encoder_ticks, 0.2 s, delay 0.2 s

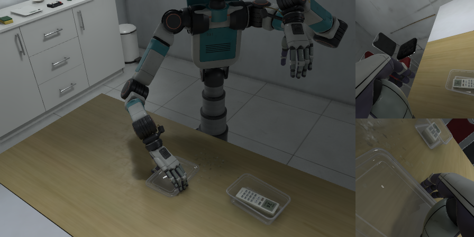R joints 29 37 -14 84 57 -68 -43, 581 -306 3, 9 -11 -99, 69 72 -2, 93, tips 15 -27 113, 21 120 109, 4 120 113, -13 118 112, -28 111 91. L joints 93 34 -54 101 60 -100 51, 584 102 414, 7 -5 -100, -99 7 -8, 89, tips 15 5 122, 21 -99 120, 4 -100 123, -12 -100 120, -28 -98 100. Torso joints 359. Camera 1525 -366 932, -82 9 -57, 15 99 -5
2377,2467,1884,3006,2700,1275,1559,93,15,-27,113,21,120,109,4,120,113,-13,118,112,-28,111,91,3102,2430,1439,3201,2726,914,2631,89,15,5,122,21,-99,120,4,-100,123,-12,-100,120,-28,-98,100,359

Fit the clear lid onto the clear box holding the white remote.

2377,2451,1833,3063,2750,1229,1478,93,16,-22,114,21,117,110,4,119,113,-12,114,113,-29,111,91,2911,2559,1474,3338,2664,1192,2582,59,15,-13,122,21,-87,123,4,-82,123,-12,-82,120,-28,-86,106,358
